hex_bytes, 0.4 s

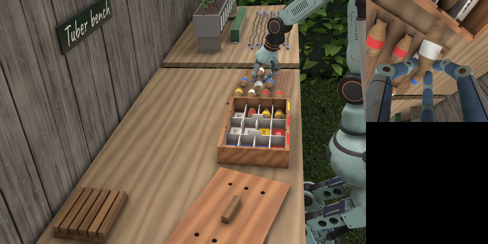R 252 718 1555, -30 93 20, -92 -34 19, 22, tips 0 -26 149, 15 10 147, -11 8 148. Base. Camera 846, -4 50 86, 100 9 0

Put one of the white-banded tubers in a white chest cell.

BA9A2D75F6515FF6C1F2D800800800800800800800800800800800800
